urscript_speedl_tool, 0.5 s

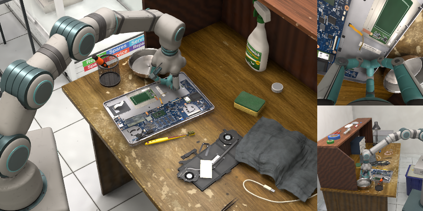R -3 1352 1436, -5 99 11, -45 -12 89, 0, tips 0 -8 160, 7 5 161, -7 4 162. Camera 1361, -2 71 70, 100 3 0

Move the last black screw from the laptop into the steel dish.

speedl(in_tool([0.004, 0.035, -0.079, 0.03, 0.00, 0.00]), a=5)
rq_move(252)
set_thumb([0.000, 0.000, 0.000])
set_index([0.000, 0.000, 0.000])
set_middle([0.000, 0.000, 0.000])
